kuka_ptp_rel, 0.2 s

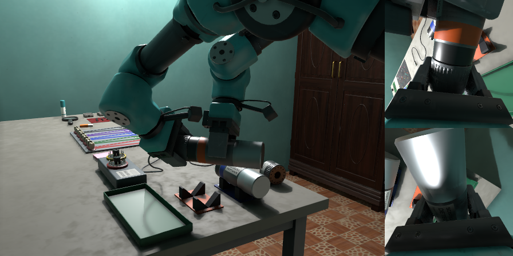R joints -21 47 88 8 49 2, 635 12 141, -11 41 -91, -23 88 42, 58. L joints -9 57 62 31 69 4, 730 31 141, -16 -73 -66, -19 68 -71, 57. Camera 297 616 359, 55 -80 -23, -83 -56 0

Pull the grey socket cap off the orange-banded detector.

R: GRIP(47.8)
L: PTP_REL {A1 0.00, A2 0.10, A3 -0.19, A4 -0.01, A5 0.04, A6 0.07}
L: GRIP(47.6)
